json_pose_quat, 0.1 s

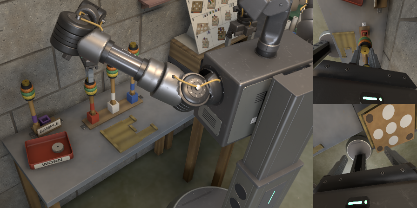R 358 -199 1046, 0 0 -100, 0 -100 0, 110. L 505 420 977, 1 0 -100, 100 -9 1, 24. Base. Camera -554 767 1850, 62 -39 -68, -49 -87 6
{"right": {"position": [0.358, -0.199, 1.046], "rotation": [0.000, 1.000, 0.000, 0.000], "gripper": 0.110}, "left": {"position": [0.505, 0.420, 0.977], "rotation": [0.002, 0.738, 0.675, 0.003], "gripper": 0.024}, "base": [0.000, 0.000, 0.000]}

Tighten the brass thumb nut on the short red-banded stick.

{"left": {"rotation": [0.001, 0.889, 0.459, 0.003], "gripper": 0.000}}
